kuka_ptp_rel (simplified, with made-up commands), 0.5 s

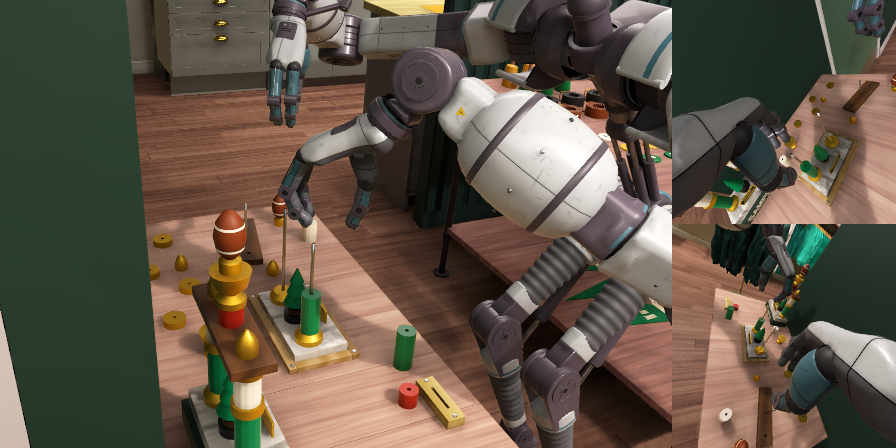R joints 96 57 -46 118 88 -79 1, 654 -182 295, 0 0 -100, 58 82 0, 47, tips 21 24 153, 34 91 155, 9 92 155. L joints 93 50 -46 115 68 -80 22, 720 160 255, 0 -3 -100, -84 54 -2, 46, tips 21 -24 153, 34 -91 155, 9 -91 154. Torso joints 379. Base. Camera 1096 944 698, -39 -79 -47, -91 41 6

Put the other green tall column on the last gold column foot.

R: PTP_REL {A1 -0.03, A2 0.05, A3 0.03, A4 -0.02, A5 0.05, A6 0.03, A7 -0.06}
R: GRIP(47.2)
L: PTP_REL {A1 -10.64, A2 10.74, A3 0.70, A4 7.13, A5 3.17, A6 10.23, A7 -8.40}
L: GRIP(46.6)
